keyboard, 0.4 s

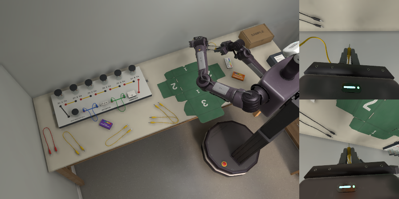R 504 1568 1223, -51 76 39, -61 0 -79, 11. L 331 1566 1289, -17 77 62, -97 -1 -25, 11. Base. Camera 2612, 0 89 45, 100 0 0

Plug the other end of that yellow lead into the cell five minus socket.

R> a2 x11 L> a2 f1 s1 x11 B 23 59 1.7
